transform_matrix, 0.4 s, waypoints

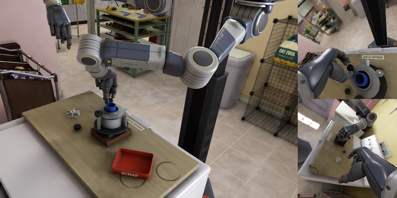R 480 -328 273, 0 0 -100, 22 98 0, 49, tips 15 3 127, 15 89 123, 6 44 74, -10 40 66, -21 39 59. L 476 -48 147, 0 -1 -100, 81 59 -1, 27, tips 15 -26 124, 24 -68 125, 6 -68 125, -10 -40 66, -21 -39 59. Base. Camera 913 550 567, -64 -59 -49, -71 70 7
right matrix: -0.976 0.218 -0.002 0.480 0.218 0.976 0.001 -0.328 0.002 0.001 -1.000 0.273; gripper: 0.049; thumb: 0.015 0.003 0.127; index: 0.015 0.089 0.123; middle: 0.006 0.044 0.074; ring: -0.010 0.040 0.066; little: -0.021 0.039 0.059
left matrix: -0.590 0.807 -0.001 0.476 0.807 0.590 -0.007 -0.048 -0.005 -0.005 -1.000 0.147; gripper: 0.027; thumb: 0.015 -0.026 0.124; index: 0.024 -0.068 0.125; middle: 0.006 -0.068 0.125; ring: -0.010 -0.040 0.066; little: -0.021 -0.039 0.059
base: 0.000 0.000 0.000

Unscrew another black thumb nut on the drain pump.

right matrix: -0.976 0.218 -0.002 0.480 0.218 0.976 0.000 -0.328 0.002 -0.001 -1.000 0.273; gripper: 0.031; thumb: 0.016 0.013 0.112; index: 0.017 0.070 0.108; middle: 0.006 0.043 0.075; ring: -0.010 0.040 0.065; little: -0.021 0.039 0.060
left matrix: -0.589 0.808 0.000 0.476 0.808 0.589 -0.006 -0.048 -0.005 -0.004 -1.000 0.143; gripper: 0.028; index: 0.024 -0.069 0.125; middle: 0.007 -0.069 0.125; little: -0.021 -0.040 0.059
